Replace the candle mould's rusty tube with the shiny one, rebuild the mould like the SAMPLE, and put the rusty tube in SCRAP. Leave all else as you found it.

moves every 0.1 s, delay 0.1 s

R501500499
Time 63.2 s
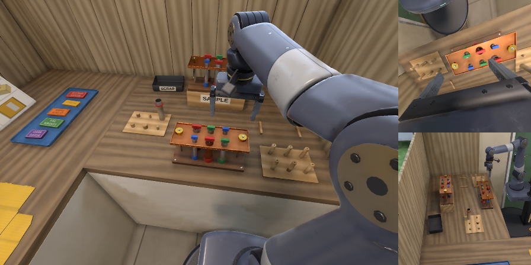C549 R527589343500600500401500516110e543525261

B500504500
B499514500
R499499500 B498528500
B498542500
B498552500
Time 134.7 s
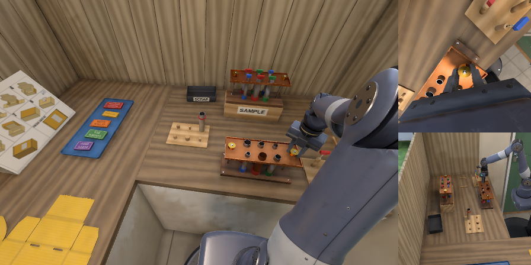C548 R590638348500600500575500434029e559532286

R500499500500501500507
hold
hold
R500500499500503500500
R500500499500519500500
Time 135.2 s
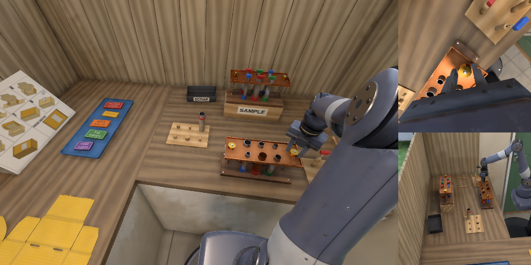C548 R590638348500600500574500433036e559532286

R500500499500536500500
R500500499500548500500
R500499499500555500500
R500499499500559500500
R500500499500558500500
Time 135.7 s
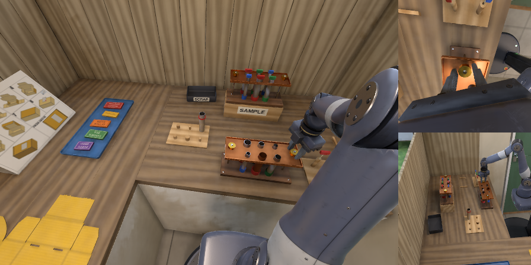C548 R590638348500600500516500401036e559532286

R500500499500559500500
R500500499500559500500
R500499500500557500500
R500499500500557500500
R500500499500558500500
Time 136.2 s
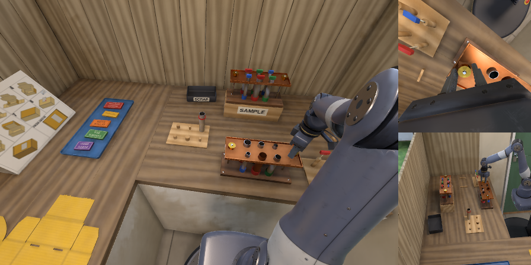C548 R590638348500600500419500441036e559532286

R500500499500558500500
R500499500500557500500
R500499500500557500500
R500500499500558500500
R500500499500558500500
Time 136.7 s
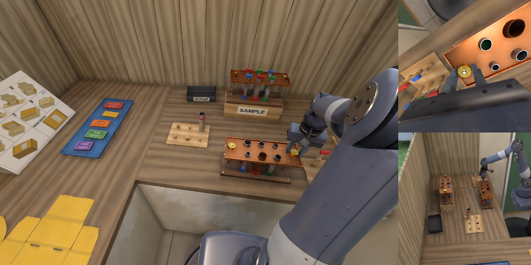C548 R590638348500600500406500534036e559532286

R500500499500558500500
R500499499500557500500
R500499499500559500500
R500499500500559500500
R500500500500558500500
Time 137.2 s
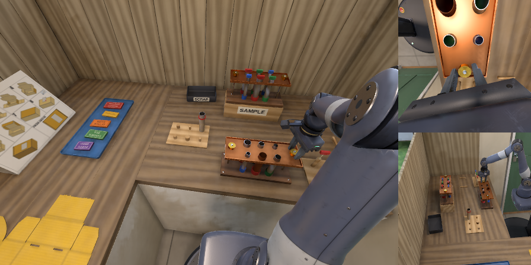C548 R590638348500600500497500600036e559532286

R500500500500558500500
R500500499501558500500
R500499499500557499500
R500499499500550500500
R500500500500541500500
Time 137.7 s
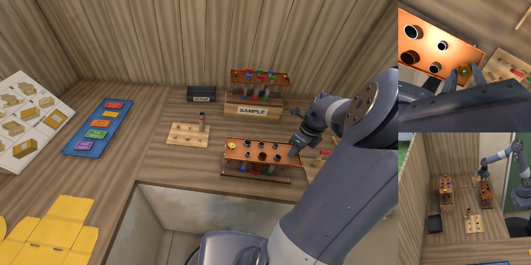C548 R590638348500600500587500550036e559532286

R501500499500524500500
hold
hold
hold
R499499500500500500485
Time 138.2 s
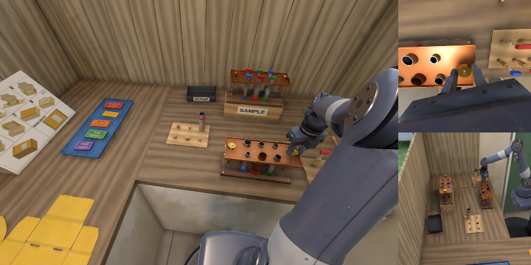C548 R591638348500600500599500513036e559532286

hold
hold
R500500499
R500500499500490500500
R500500499500472500500
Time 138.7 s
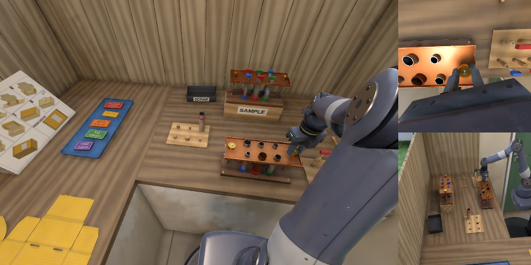C548 R590638348500600500599500513028e559532286

R500500499500457500500
R500500499500447500500
R500500499500443500500
R500500499500442500500
R501500499500442500500
